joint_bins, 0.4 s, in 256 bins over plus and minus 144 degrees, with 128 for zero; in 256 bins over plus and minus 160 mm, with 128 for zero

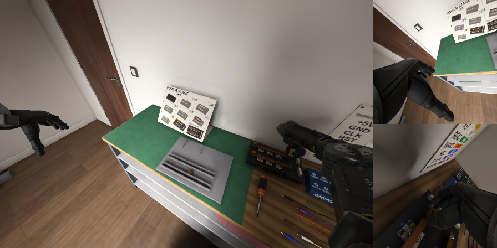R joints 71 56 -100 42 65 -76 114, 474 -641 83, 1 -1 -100, -45 -89 0, 13, tips 11 25 104, 20 51 105, 5 52 106, -8 35 47, -18 35 43. L joints 156 84 -130 127 86 -80 42, 426 331 404, 0 0 -100, -100 0 0, 81, tips 13 10 103, 18 -89 104, 3 -90 105, -11 -90 102, -24 -88 86. Torso joints 837. Base. Camera 138 -11 664, 75 -10 -65, -13 -99 0

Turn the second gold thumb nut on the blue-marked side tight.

128 128 128 128 128 128 128 0 128 127 128 128 129 128 128 128 128 128 128 128 128 128 128 128 128 128 128 128 128 128 255 128 128 128 128 128 128 128 128 128 128 128 128 128 128 128 128 128 128 128
